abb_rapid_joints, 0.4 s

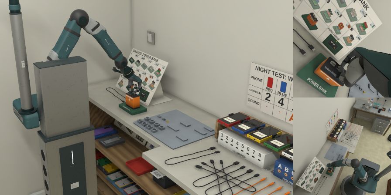R joints 93 24 121 3 -6, 48 -503 104, -6 8 -99, 3 -100 -9, 0, tips 18 38 105, 19 53 107, 6 45 62. Torso joints 665. Base. Camera -1799 601 960, 78 -50 -38, -54 -84 0
MoveAbsJ [92.7,24.5,120.6,2.7,-5.8], vmax, fine, tool0;
g_MoveTo 0.0;
Set_thumb [18.1,37.7,105.3];
Set_index [19.1,52.7,107.4];
Set_middle [6.4,45.2,62.4];
Set_torso [664.5];
Set_base [0.0,0.0,0.0];

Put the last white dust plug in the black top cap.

MoveAbsJ [92.7,24.2,120.6,3.0,-5.8], vmax, fine, tool0;
Set_thumb [18.9,40.7,104.0];
Set_index [19.8,50.8,106.5];
Set_middle [6.4,44.4,63.1];
Set_base [0.2,0.0,0.0];
